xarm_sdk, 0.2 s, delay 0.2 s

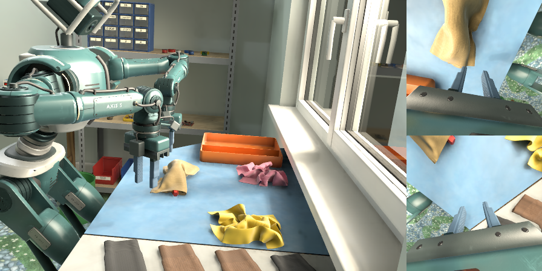R 348 -301 845, 1 1 -100, 87 -50 0, 39. L 333 62 815, 1 0 -100, -100 0 -1, 35. Base. Camera 541 -1229 1242, -6 96 -28, 100 7 6
right.set_servo_cartesian([348.4, -300.9, 845.0, 179.9, -0.8, 60.1])
right.set_gripper_position(303)
left.set_servo_cartesian([333.5, 62.0, 815.3, -179.4, -0.2, -90.2])
left.set_gripper_position(268)
base.move(0.0, 0.0, 0.0)

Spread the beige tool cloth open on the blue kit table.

right.set_servo_cartesian([347.5, -251.8, 835.1, 179.9, -0.9, 69.1])
right.set_gripper_position(280)
left.set_servo_cartesian([334.5, 60.1, 809.4, -179.5, -0.1, -90.2])
left.set_gripper_position(245)
base.move(-0.2, 0.1, 0.0)
